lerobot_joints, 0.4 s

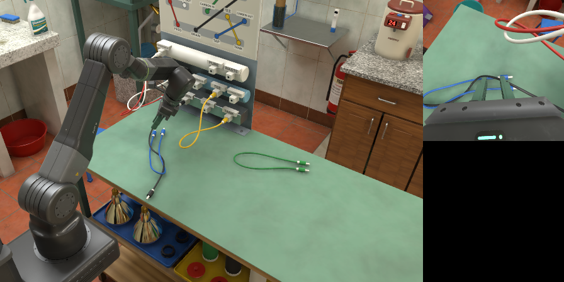R joints -8 52 61 27 82 -123, 608 125 82, -28 42 -86, 83 56 0, 29. Torso joints 424. Base. Camera -306 -812 979, 65 47 -60, 60 -80 2
{"j1.pos": -8.4, "j2.pos": 51.8, "j3.pos": 61.1, "j4.pos": 27.3, "j5.pos": 82.3, "j6.pos": -123.3, "grip.pos": 26, "t1.pos": 424.4, "forward.pos": 0.0, "left.pos": 0.0, "turn_left.pos": 0.0}

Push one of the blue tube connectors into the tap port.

{"j1.pos": -10.1, "j2.pos": 55.0, "j3.pos": 55.6, "j4.pos": 22.2, "j5.pos": 90.5, "j6.pos": -135.6, "grip.pos": 26, "t1.pos": 424.4, "forward.pos": 0.0, "left.pos": 0.0, "turn_left.pos": 0.0}
